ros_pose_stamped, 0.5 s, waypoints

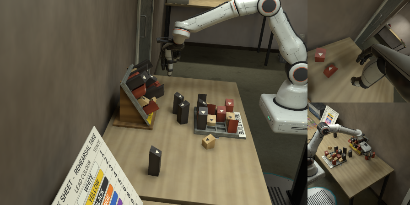R 689 -218 149, 0 0 -100, 25 -97 0, 66, tips 21 23 177, 34 110 178, 9 109 178, -14 57 94, -30 55 85. Base. Camera 724 1580 814, 1 -90 -44, -100 -4 6
pose: {position: {x: 0.6888, y: -0.2179, z: 0.1491}, orientation: {x: 0.992, y: 0.127, z: -0.001, w: 0.000}}
gripper: {position: 0.0656}
thumb: {thumb_x: 0.0215, thumb_y: 0.0227, thumb_z: 0.1768}
index: {index_x: 0.0336, index_y: 0.1097, index_z: 0.1780}
middle: {middle_x: 0.0092, middle_y: 0.1095, middle_z: 0.1778}
ring: {ring_x: -0.0141, ring_y: 0.0572, ring_z: 0.0940}
little: {little_x: -0.0300, little_y: 0.0553, little_z: 0.0847}
base: {forward: 0.0000, left: 0.0000, turn_left: 0.000}

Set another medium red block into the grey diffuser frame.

pose: {position: {x: 0.7700, y: -0.1702, z: 0.1110}, orientation: {x: 1.000, y: -0.011, z: 0.001, w: 0.001}}
gripper: {position: 0.0653}
thumb: {thumb_x: 0.0215, thumb_y: 0.0228, thumb_z: 0.1768}
index: {index_x: 0.0341, index_y: 0.1104, index_z: 0.1778}
ring: {ring_x: -0.0141, ring_y: 0.0566, ring_z: 0.0936}
little: {little_x: -0.0305, little_y: 0.0553, little_z: 0.0842}
base: {forward: -0.0001, left: -0.0002, turn_left: 0.000}
